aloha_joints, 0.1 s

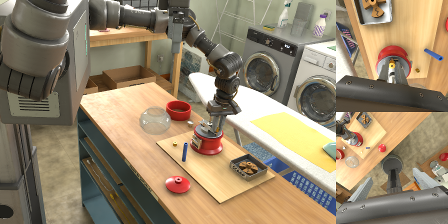R joints 161 9 -124 113 -40 56 -161, 379 -78 579, 0 0 -100, 0 -100 0, 110. L joints 88 12 -125 58 -61 15 62, 630 229 132, -1 5 -100, -98 -20 0, 16. Torso joints 868. Base. Camera 283 -896 828, 11 87 -49, 99 -7 8
[1.538, 0.214, -2.182, 1.013, -1.057, 0.262, 1.081, 0.15, 2.803, 0.157, -2.158, 1.981, -0.698, 0.979, -2.805, 1.00, 0.868, 0.000, 0.000, 0.000]

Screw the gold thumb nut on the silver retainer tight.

[1.552, 0.224, -2.206, 1.059, -1.021, 0.244, 0.700, 0.24, 2.802, 0.156, -2.158, 1.981, -0.698, 0.978, -2.804, 1.00, 0.869, 0.000, 0.000, 0.000]
